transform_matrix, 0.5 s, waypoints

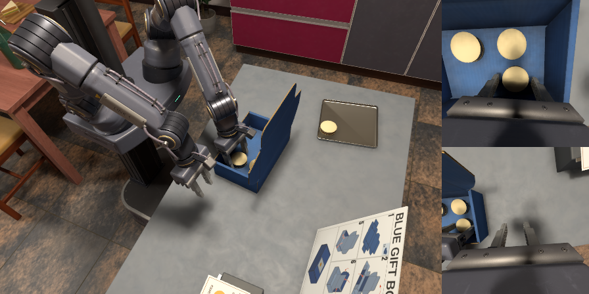R 501 -250 991, 24 -1 -97, -3 -100 0, 35. L 496 -52 879, 20 -3 -98, -16 -99 0, 70. Base. Camera 830 -576 1759, -37 48 -79, 86 50 -10
right matrix: 0.970 -0.028 0.242 0.501 -0.027 -1.000 -0.007 -0.250 0.242 0.000 -0.970 0.991; gripper: 0.035
left matrix: 0.965 -0.164 0.204 0.496 -0.161 -0.986 -0.034 -0.052 0.207 0.000 -0.978 0.879; gripper: 0.070
base: 0.000 0.000 0.000

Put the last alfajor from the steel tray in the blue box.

left matrix: 0.965 -0.164 0.205 0.498 -0.161 -0.986 -0.034 -0.032 0.208 0.000 -0.978 0.946
